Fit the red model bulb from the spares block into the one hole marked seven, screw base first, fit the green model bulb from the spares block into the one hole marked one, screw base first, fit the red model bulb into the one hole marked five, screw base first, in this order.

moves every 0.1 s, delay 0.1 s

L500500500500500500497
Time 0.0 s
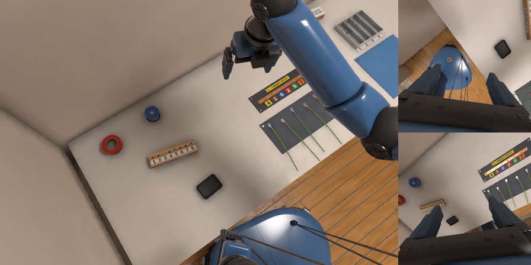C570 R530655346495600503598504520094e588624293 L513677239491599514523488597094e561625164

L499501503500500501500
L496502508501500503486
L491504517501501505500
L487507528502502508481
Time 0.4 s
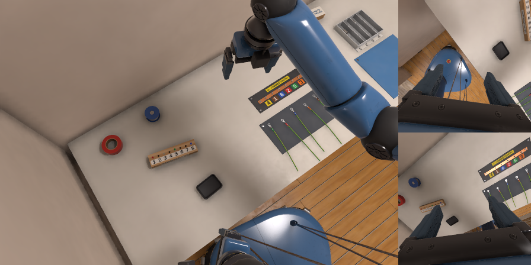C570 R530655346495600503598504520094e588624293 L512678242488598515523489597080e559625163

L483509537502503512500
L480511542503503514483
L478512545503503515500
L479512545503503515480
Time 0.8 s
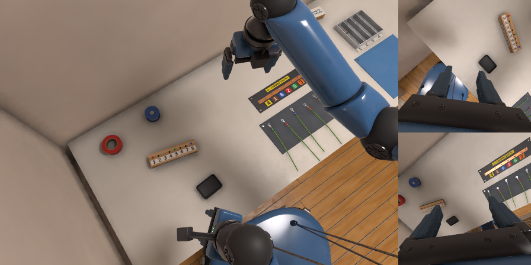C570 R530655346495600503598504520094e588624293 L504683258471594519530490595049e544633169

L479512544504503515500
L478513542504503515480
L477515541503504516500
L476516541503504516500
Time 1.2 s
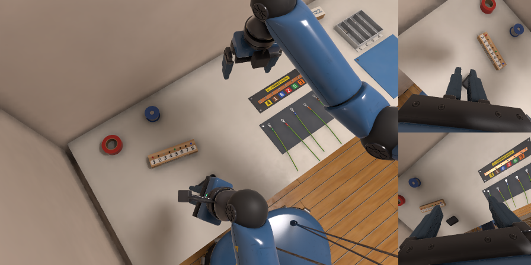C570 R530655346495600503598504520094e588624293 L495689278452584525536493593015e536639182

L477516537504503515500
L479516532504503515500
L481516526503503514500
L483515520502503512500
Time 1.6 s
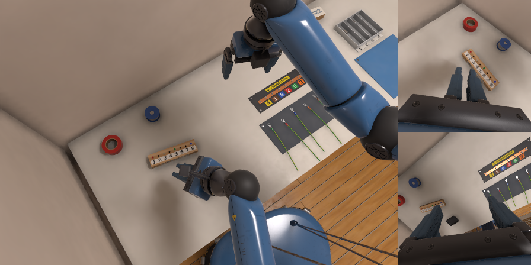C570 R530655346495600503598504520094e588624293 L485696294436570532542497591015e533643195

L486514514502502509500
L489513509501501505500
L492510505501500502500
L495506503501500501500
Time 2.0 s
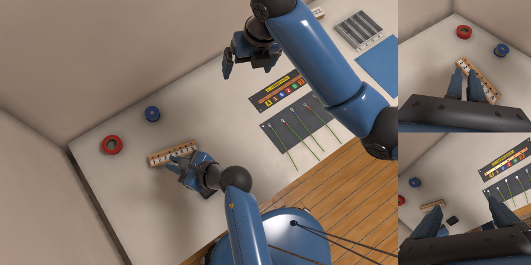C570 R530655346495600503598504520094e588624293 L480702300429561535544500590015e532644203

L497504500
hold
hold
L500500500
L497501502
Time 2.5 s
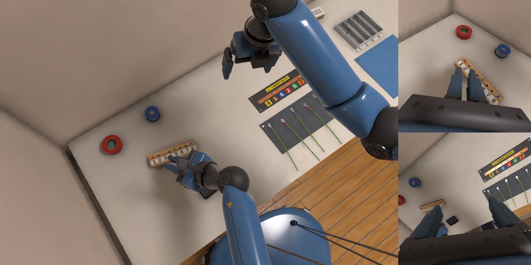C570 R530655346495600503598504520094e588624293 L479703300429561535544500590015e532644204

L492503504
L485505507
L480507510
L477509511
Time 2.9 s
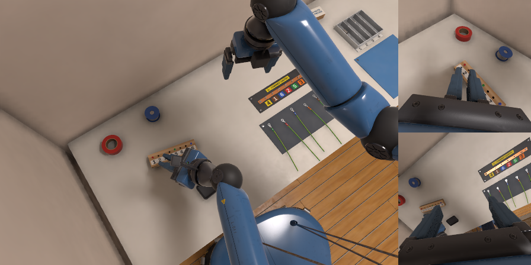C570 R530655346495600503598504520094e588624293 L474705303429561535544500590015e532644207

L478508511
L483506509
L490503505
L496501502
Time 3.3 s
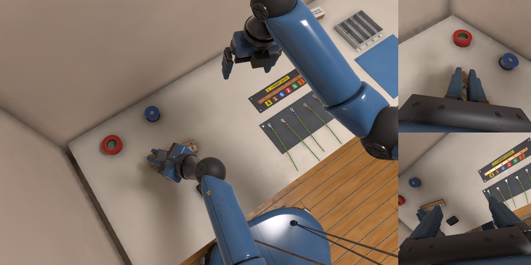C570 R530655346495600503598504520094e588624293 L465708307429561535544500590015e530644215

hold
hold
hold
L498502501
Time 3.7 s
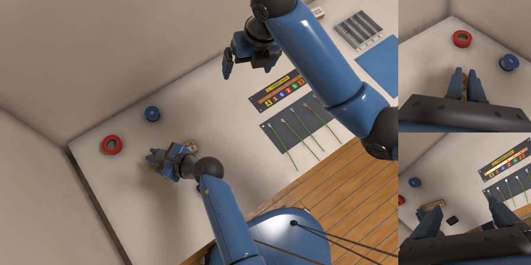C570 R530655346495600503598504520094e588624293 L465709308429561535544500590015e530644216

L497504502
L497505502
L497506501
L498506500
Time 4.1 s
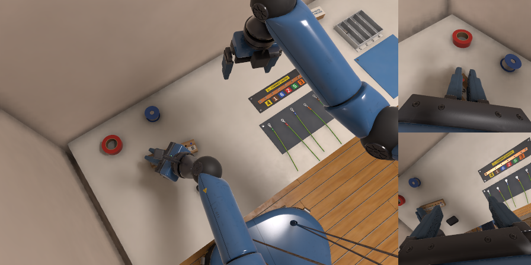C570 R530655346495600503598504520094e588624293 L463711308429561535544500590015e529644218

L500505500
hold
L500501500
L500500500500500500491
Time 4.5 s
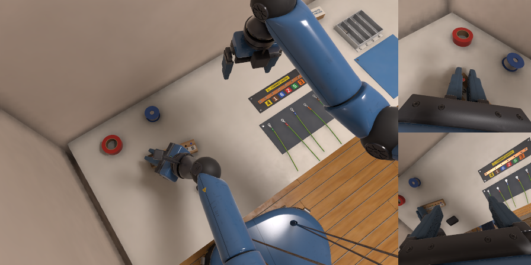C570 R530655346495600503598504520094e588624293 L463712308429561535544500590015e529644219

hold
hold
hold
hold
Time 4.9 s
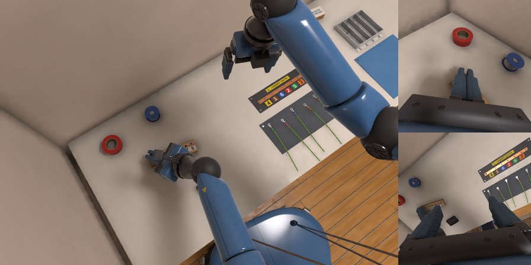C570 R530655346495600503598504520094e588624293 L463712309429561535544500590005e529644219

hold
L500500499500500500497
hold
hold
L500500500500500500506
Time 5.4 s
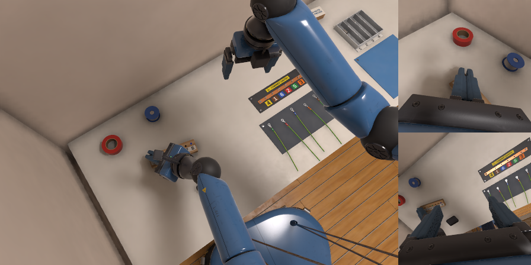C570 R530655346495600503598504520094e588624293 L463712308429561535544500590005e529644219

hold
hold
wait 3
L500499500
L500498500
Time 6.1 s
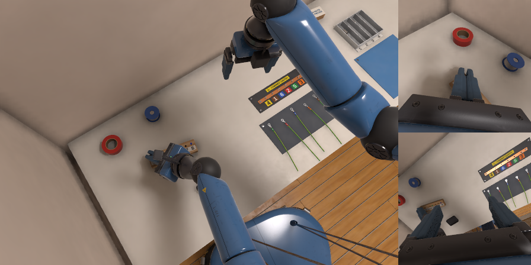C570 R530655346495600503598504520094e588624293 L463712308429561535544500590005e529644219

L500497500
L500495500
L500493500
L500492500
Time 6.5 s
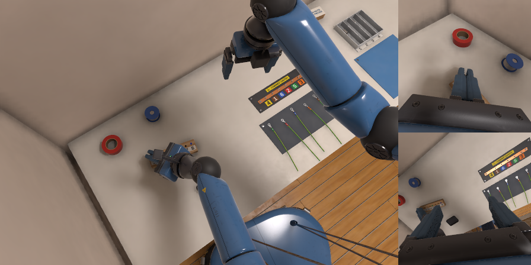C570 R530655346495600503598504520094e588624293 L463711308429561535544500590005e529644218

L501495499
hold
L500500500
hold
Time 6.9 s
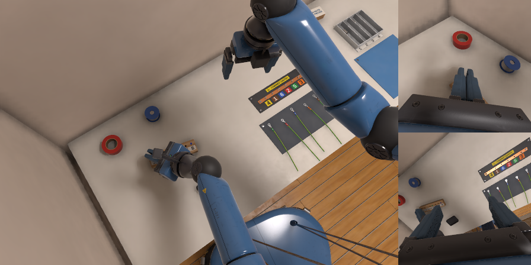C570 R530655346495600503598504520094e588624293 L463709308429561535544500590006e529644217

L500499500
L502495501
L506491502
L517491506
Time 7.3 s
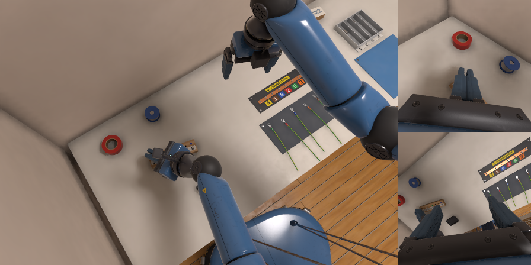C570 R530655346495600503598504520094e588624293 L463708309429561535544500590005e529644217

L526494510
L531497512
L532499513
L532500513
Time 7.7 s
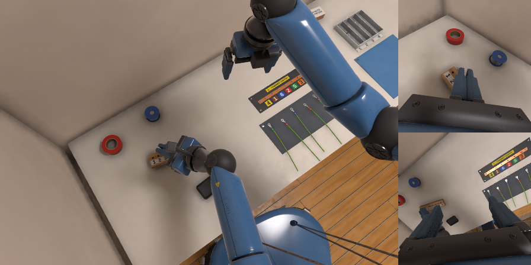C570 R530655346495600503598504520094e588624293 L474706312429560535544500590005e530644217

L529501512
L523505509
L516509506
L509509503
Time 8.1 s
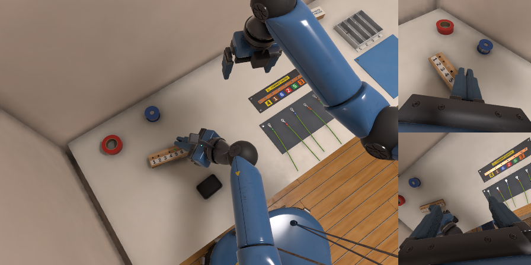C570 R530655346495600503598504520094e588624293 L486707317428560535544500590005e531644221

L503506502
L501504500
hold
hold
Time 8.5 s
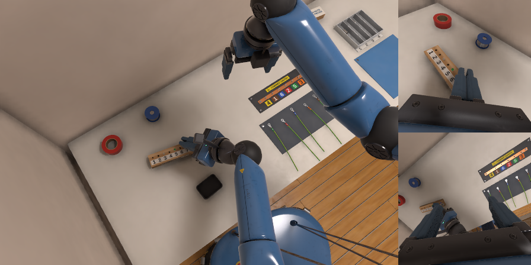C570 R530655346495600503598504520094e588624293 L488710318429561535544500590005e531643224

hold
L500501500
L500502500
L500503500
L500503499
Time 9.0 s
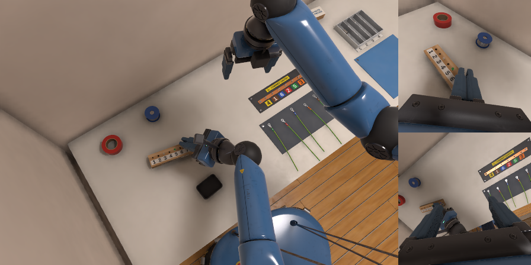C570 R530655346495600503598504520094e588624293 L489710318429561535544500590005e531643224

L500502500
L500502500
hold
hold
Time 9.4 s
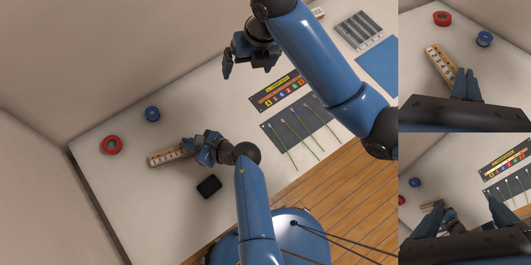C570 R530655346495600503598504520094e588624293 L488711318429561535544500590005e531643224

L500500500
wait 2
L500501500
L500503500500500500510
hold
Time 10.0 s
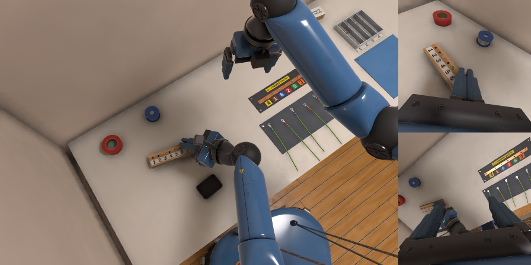C570 R530655346495600503598504520094e588624293 L488712318429561535544500590005e531643224

hold
hold
hold
hold
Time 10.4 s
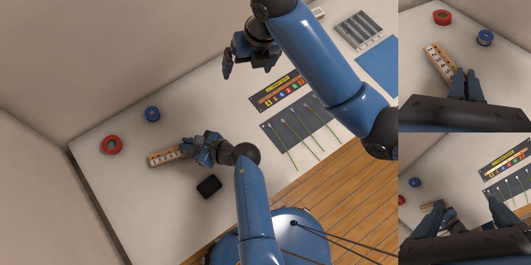C570 R530655346495600503598504520094e588624293 L488713318429561535544500590015e531643225

hold
hold
L500495500
L500491499
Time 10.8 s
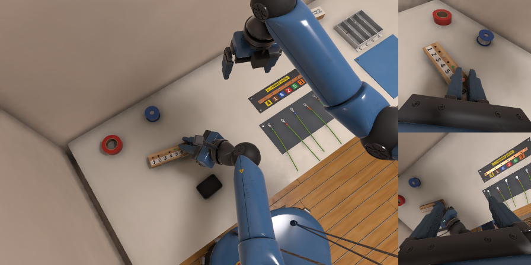C570 R530655346495600503598504520094e588624293 L488713318429561535544500590015e531643225

L495489496
L490490493
L487495492
L486500492
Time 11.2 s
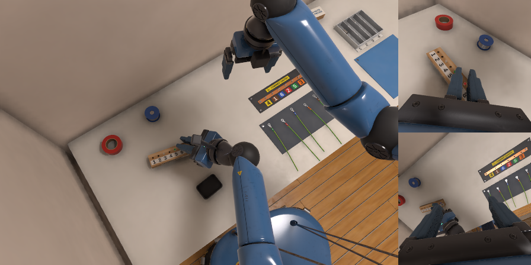C570 R530655346495600503598504520094e588624293 L486708317429561535544500590015e531644221

L489502494
L494501497
L498500499
hold
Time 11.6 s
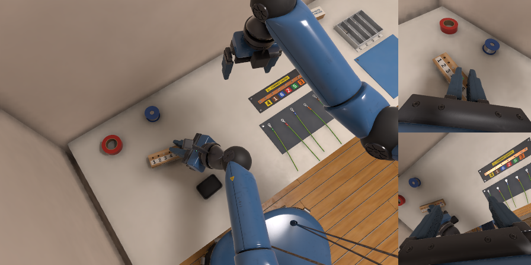C570 R530655346495600503598504520094e588624293 L482709314429561535544500590015e530644219

hold
L498501500
L496503501
L496505502
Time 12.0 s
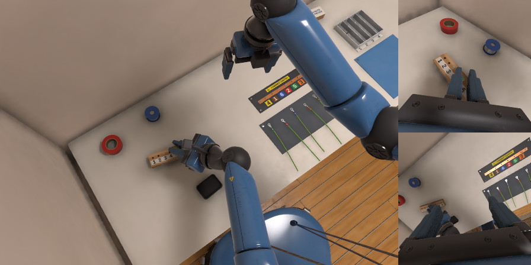C570 R530655346495600503598504520094e588624293 L481709314429561535544500590015e530644219

L497507501
L499506501
L500505500
hold
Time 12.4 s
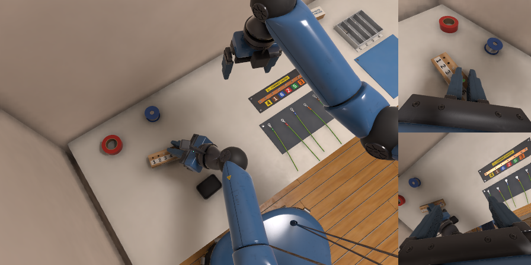C570 R530655346495600503598504520094e588624293 L480712315429561535544500590015e530644221

hold
hold
L500500500500500500491
hold
hold
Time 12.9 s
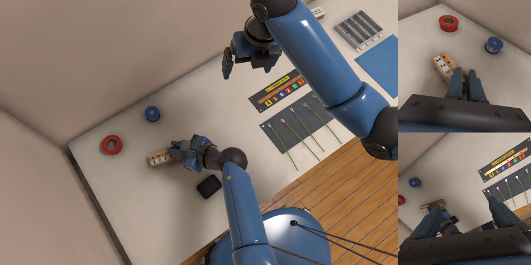C570 R530655346495600503598504520094e588624293 L480712315429561535544500590015e530643222

hold
hold
hold
L500500500500500500497
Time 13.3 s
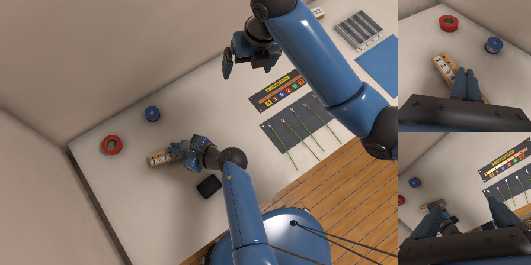C570 R530655346495600503598504520094e588624293 L480712315429561535544500590005e530643222

hold
hold
L500500500500500500507
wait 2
L501499500498500501500
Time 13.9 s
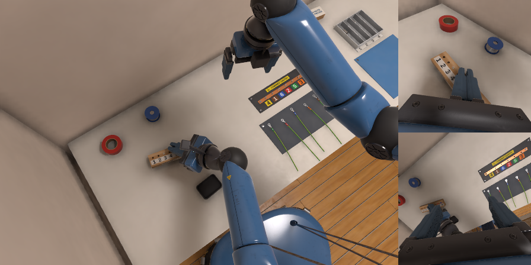C570 R530655346495600503598504520094e588624293 L480712315429561535544500590004e530643222

L501499500496500502500
L500497501
L500495500499500500500
L500493499
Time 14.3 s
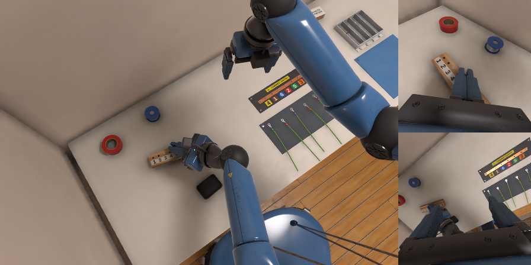C570 R530655346495600503598504520094e588624293 L480712315428560533544504590005e530643223

L500492499
L500494500
hold
hold
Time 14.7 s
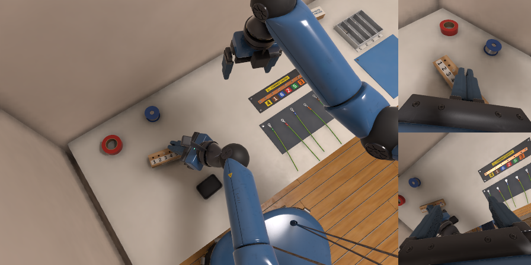C570 R530655346495600503598504520094e588624293 L480709315428561533544504590005e530643222

L498495500
L495491498
L485491493
L475494490
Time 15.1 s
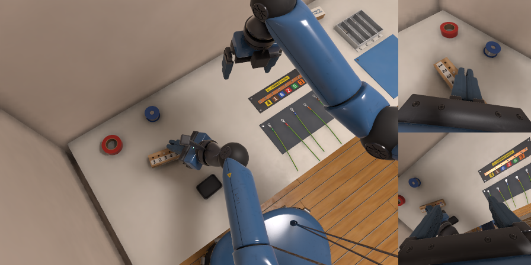C570 R530655346495600503598504520094e588624293 L479707315428561533544504590005e530644221

L471498489
L472500489
L478505491
L486508494
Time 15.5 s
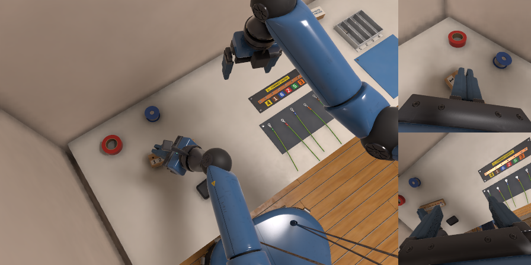C570 R530655346495600503598504520094e588624293 L467706310428561533544504590005e529644218

L493508497
L498506499
hold
L500501500
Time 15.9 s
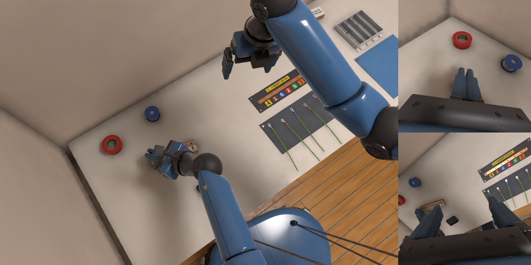C570 R530655346495600503598504520094e588624293 L463709309428561533544504590005e529644219

L500500500
hold
hold
hold
L500501500
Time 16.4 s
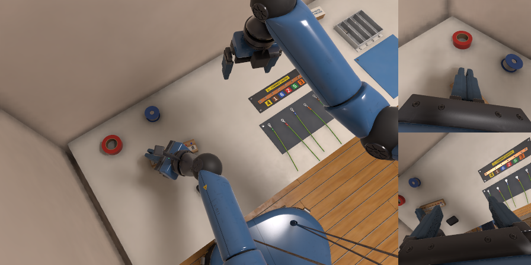C570 R530655346495600503598504520094e588624293 L463710309428561533544504590005e529644219

L500502500
L500503500
L500503500
L500503500
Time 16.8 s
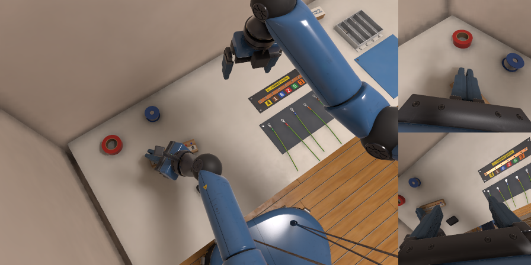C570 R530655346495600503598504520094e588624293 L463711309428561533544504590005e528644219

hold
L501502499
hold
hold
